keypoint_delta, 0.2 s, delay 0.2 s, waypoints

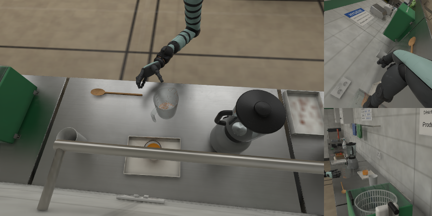R -91 755 489, 12 -11 -99, -99 -1 -12, 96, tips 15 -12 123, 26 105 125, 5 106 126, -16 105 122, -39 98 106. Base. Camera 880, -4 91 41, 100 4 0

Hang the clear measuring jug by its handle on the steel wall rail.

R550507505475515485473519509t500499500i500499500m500501500r500502499l500504498 B500500500
